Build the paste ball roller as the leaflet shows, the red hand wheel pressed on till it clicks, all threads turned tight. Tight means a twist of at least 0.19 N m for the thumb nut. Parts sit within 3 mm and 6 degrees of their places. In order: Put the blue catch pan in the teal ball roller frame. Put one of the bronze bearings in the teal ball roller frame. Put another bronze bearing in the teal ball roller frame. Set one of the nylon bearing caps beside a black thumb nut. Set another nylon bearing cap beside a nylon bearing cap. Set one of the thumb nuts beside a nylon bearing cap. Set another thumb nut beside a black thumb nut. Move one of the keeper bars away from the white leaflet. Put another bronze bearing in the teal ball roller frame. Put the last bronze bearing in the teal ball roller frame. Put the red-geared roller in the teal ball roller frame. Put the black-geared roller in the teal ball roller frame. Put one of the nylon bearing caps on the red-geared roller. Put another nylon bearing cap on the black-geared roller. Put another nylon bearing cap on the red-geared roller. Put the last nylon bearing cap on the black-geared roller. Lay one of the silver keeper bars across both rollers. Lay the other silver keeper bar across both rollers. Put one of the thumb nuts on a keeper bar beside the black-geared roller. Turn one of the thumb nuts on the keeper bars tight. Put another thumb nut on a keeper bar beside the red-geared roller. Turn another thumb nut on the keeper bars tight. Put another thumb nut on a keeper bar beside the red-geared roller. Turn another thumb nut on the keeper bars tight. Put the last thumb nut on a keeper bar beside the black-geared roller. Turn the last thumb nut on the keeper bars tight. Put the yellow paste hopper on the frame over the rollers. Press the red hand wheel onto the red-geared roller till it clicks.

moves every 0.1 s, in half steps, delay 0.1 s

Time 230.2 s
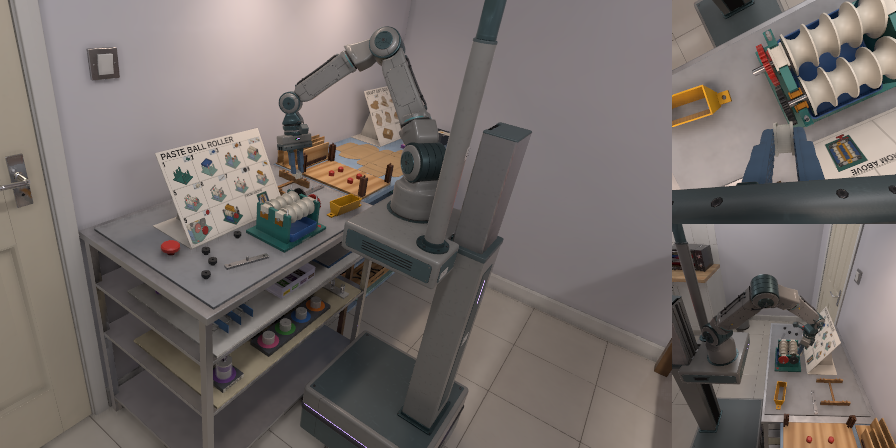C528 R488654613520596482421505438018e547546624

R505538474489468497500
R503548491491476497500
R501538499494484497500
R500522500497492500500
R501512501
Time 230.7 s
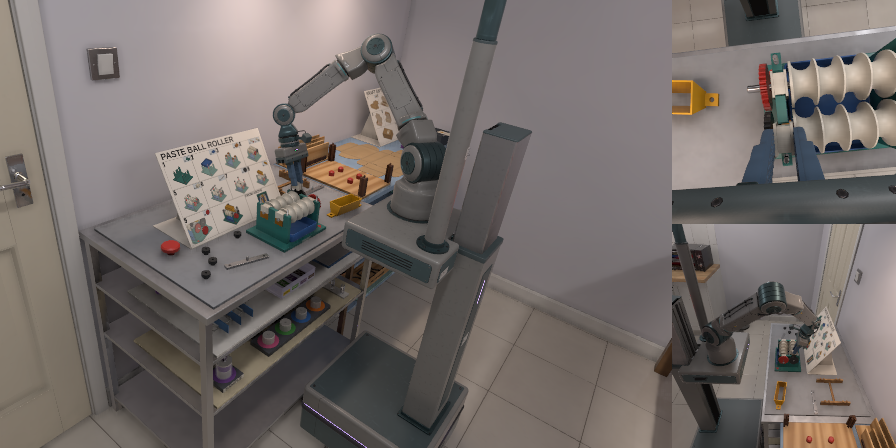C528 R489662606528594480441500419018e541553627

R501508501500500500500
hold
hold
hold
hold
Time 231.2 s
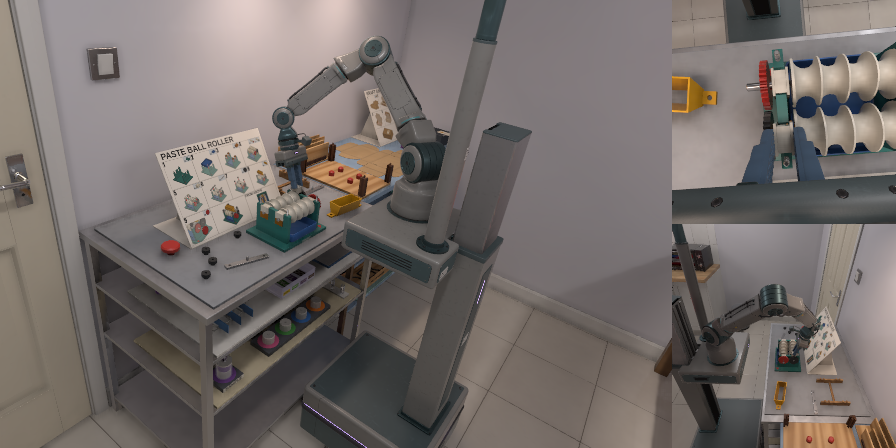C528 R489664606529594480442500418018e541554628

R500502500
R500506500
R500508500499498499500
R500508500
R500504500500500500500
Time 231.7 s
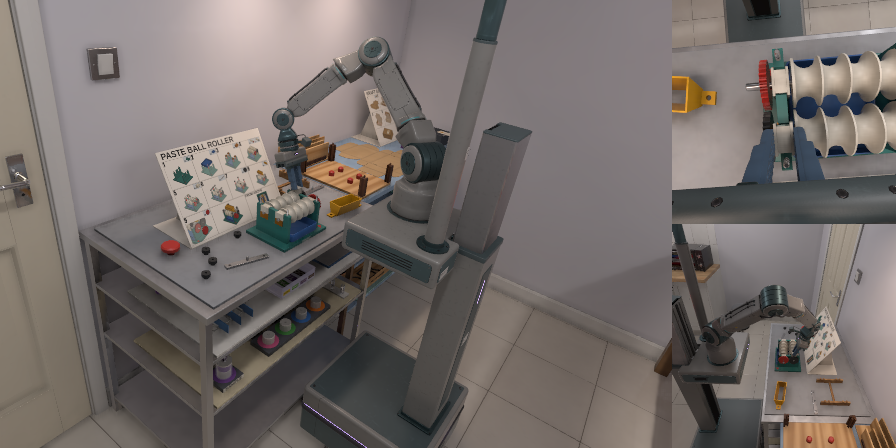C528 R489665606529593479443500418018e540555629

hold
hold
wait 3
R499500499
hold
R499502499
